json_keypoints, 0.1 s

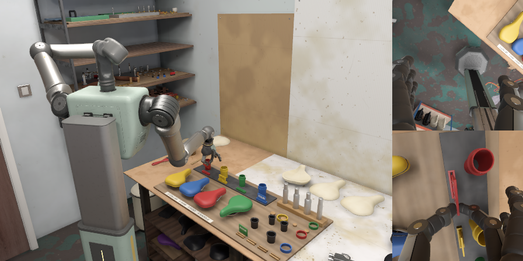R 659 -244 106, 22 8 -97, 81 -57 13, 0, tips 0 -8 144, 23 80 145, 0 6 146, -23 78 145. L 451 264 537, 0 0 -100, 0 -100 0, 126, tips 0 76 145, 23 -74 147, 0 -74 147, -23 -74 147. Base. Camera -1139 -769 1059, 88 29 -36, 29 -95 -5
{"right": {"points": [633.3, -253.9, 222.3, 651.4, -238.4, 104.3, 667.6, -249.9, 106.9], "thumb": [0.0, -8.4, 143.6], "index": [23.0, 79.5, 144.7], "middle": [0.0, 6.1, 145.6], "ring": [-23.0, 77.6, 145.0]}, "left": {"points": [451.6, 263.6, 656.7, 451.3, 190.7, 536.6, 451.3, 336.8, 536.8], "thumb": [0.0, 75.7, 144.9], "index": [23.0, -74.1, 146.5], "middle": [0.0, -74.1, 146.5], "ring": [-23.0, -74.1, 146.5]}, "base": [0.0, 0.0, 0.000]}

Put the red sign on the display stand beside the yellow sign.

{"right": {"points": [639.9, -244.6, 203.3, 658.6, -231.3, 85.1, 674.9, -242.5, 88.1], "thumb": [0.0, 15.9, 128.9], "index": [23.0, 79.2, 144.9], "middle": [0.0, -30.0, 119.6]}, "left": {"points": [451.3, 263.2, 656.9, 451.2, 190.4, 536.7, 451.1, 336.5, 537.0]}, "base": [-0.2, 0.1, 0.000]}
